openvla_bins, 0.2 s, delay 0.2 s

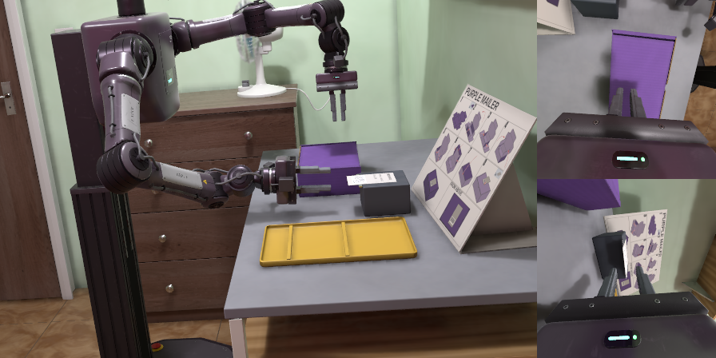R 140 1 1644, 100 -2 -8, -4 -96 -29, 34. L 193 -170 1848, 7 99 8, -99 7 10, 12. Base. Camera 567, -9 -95 -29

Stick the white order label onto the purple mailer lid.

128 128 128 128 128 128 78 128 128 128 128 128 128 28 128 128 128
